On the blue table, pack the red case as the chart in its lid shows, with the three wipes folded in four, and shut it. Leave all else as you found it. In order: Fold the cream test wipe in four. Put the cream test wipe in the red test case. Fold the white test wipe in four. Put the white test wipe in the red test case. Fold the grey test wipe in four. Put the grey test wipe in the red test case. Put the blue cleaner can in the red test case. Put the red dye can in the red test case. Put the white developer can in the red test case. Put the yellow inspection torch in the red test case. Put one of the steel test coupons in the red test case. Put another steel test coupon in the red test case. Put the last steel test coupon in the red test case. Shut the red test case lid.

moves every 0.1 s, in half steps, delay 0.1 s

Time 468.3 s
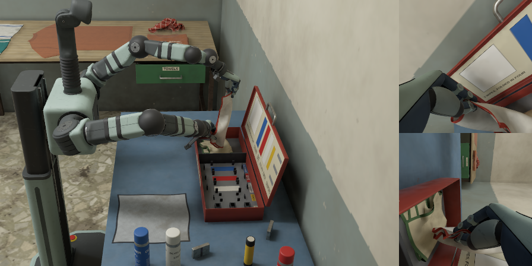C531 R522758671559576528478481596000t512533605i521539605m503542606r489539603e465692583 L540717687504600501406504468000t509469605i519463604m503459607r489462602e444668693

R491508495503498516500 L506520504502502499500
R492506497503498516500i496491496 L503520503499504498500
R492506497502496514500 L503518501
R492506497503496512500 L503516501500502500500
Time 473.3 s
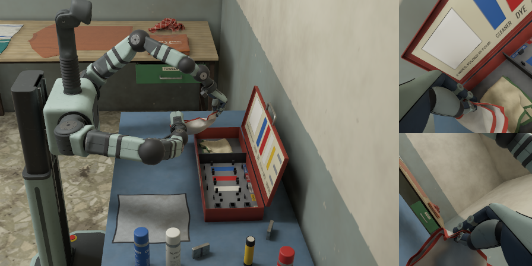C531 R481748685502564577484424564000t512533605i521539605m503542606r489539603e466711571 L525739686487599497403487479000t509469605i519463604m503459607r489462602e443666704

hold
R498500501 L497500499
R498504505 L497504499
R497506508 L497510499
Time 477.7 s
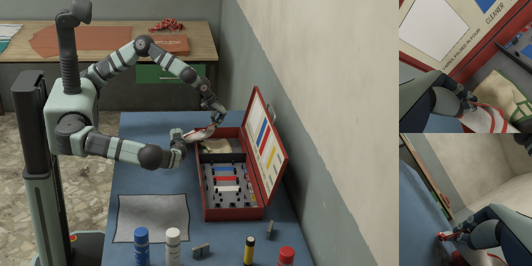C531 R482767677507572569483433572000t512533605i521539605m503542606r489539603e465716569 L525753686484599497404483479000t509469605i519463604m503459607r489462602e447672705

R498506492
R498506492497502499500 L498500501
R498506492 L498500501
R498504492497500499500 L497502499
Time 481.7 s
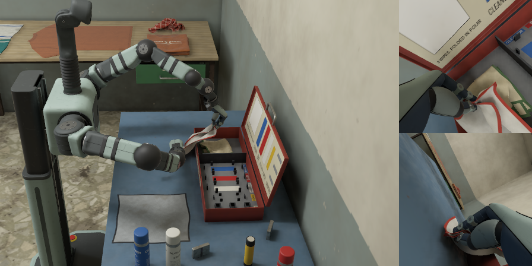C531 R484776666513581557482445582000t512533605i521539605m503542606r489539603e463712564 L524756686475596490408473470000t509469605i519463604m503459607r489462602e450676703

L499500503495484509500
R497500499503500501500 L498502501495484509500
R497500499504500500500 L498502501495484509500
R498500496 L498500501495482509500
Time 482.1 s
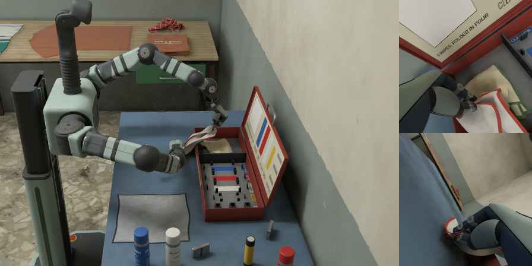C531 R483776665512580559482444581000t512533605i521539605m503542606r489539603e463713563 L525757686470594484415466460000t509469605i519463604m503459607r489462602e452679701

R498498496502500499500 L498500501497482508500
R497498497502500499500 L499500503497484508500
R497500497503498501500 L499502503494486507500
R497500499503498501500 L499502503494486507500
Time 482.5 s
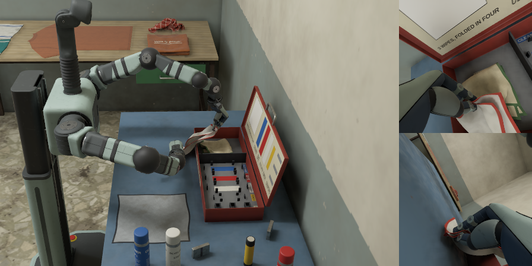C531 R483776665512579560481442579000t512533605i521539605m503542606r489539603e463714562 L525757686467592477423460451000t510469605i519462604m503459607r489462602e453682697

R497500499502500499500 L497500503497486508500
R497500499502500499500 L496500502498486505500
R497500499503500501500 L498500501497488503500
R497498499 L496500502498492505500
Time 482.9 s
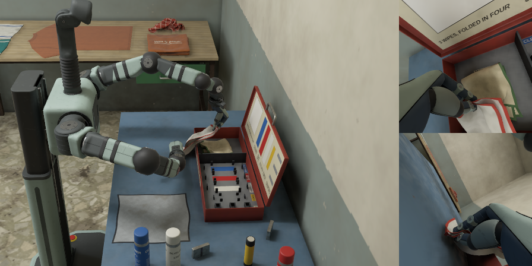C531 R483776664512578562481441578000t512533605i521539605m503542606r489539603e462715562 L525757686465589471431455444000t510469605i519462604m503459607r489462602e455686695

L496500502499496503500
hold
hold
hold
hold
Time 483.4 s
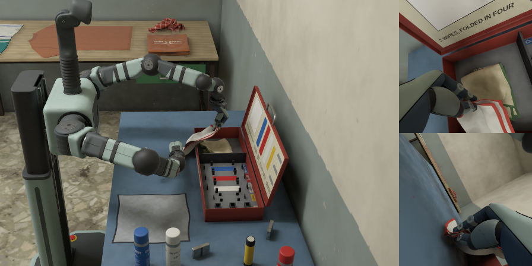C531 R483776664511577562481440578000t512533605i521539605m503542606r489539603e462715562 L525757686465588470433453442000t510469605i519462604m503459607r489462602e455688694

Rt503519493i495492497m501493497
Rt502510496i496499499m501499498r500505500
Rt502496499i498509501m500509499r499513500
Rt502489500i500514501m500513500r500515500
Rt503488500i500518501m500513499r501510500
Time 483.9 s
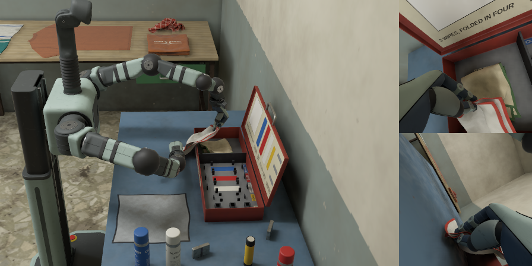C531 R483776664511577562481440578000t510532604i518542605m503546605r488546603e462715562 L525757686465588470433453442000t510469605i519462604m503459607r489462602e455687694

Ri499515499r501508499
Rt500496500i500507499
Rm500501500
Ri500499500
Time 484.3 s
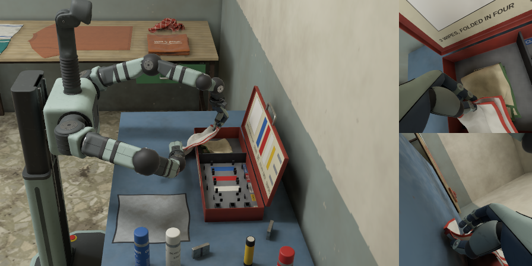C531 R483776664511577562481440578023t512521604i518558605m503557605r489557602e462715562 L525757686465588470433453442000t510469605i519462604m503459607r489462602e455687694

hold
R497498499
R497498495
R498500492
R499500487
R500500485
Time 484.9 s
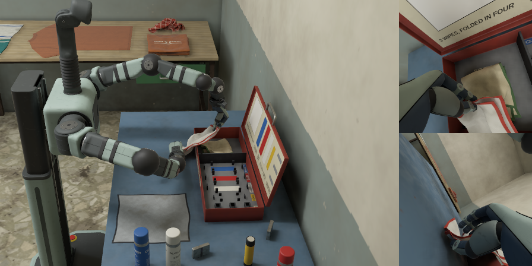C531 R483776663511577562481440578023t512521605i517557605m503557605r489557602e462715561 L525757686465588470433453442000t510469605i519462604m503459607r489462602e455687694

R501500482
R500500480
R499498478
R499498478
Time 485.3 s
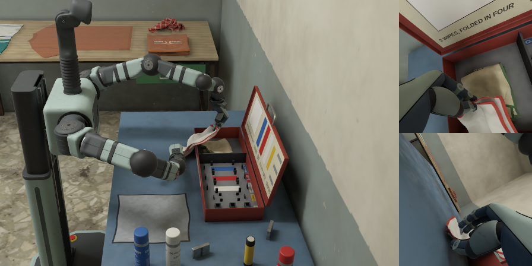C531 R484776659511577562481440578023t512521605i517557605m503557605r489557602e461715558 L525757686465588470433453442000t510469605i519462604m503459607r489462602e455687694

R499496478
R498492477
R497488475
R493482475
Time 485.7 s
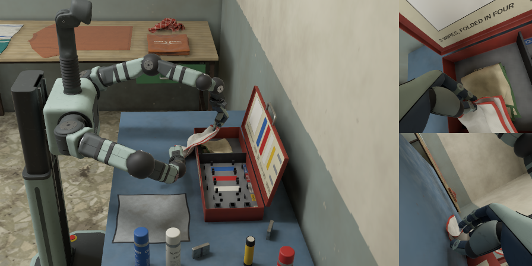C531 R484775654511577562481440578023t512521605i517557605m503557605r489557602e458713554 L525757686465588470433453442000t510469605i519462604m503459607r489462602e455687694

R488470475
R484464474
R479458474
R478456477
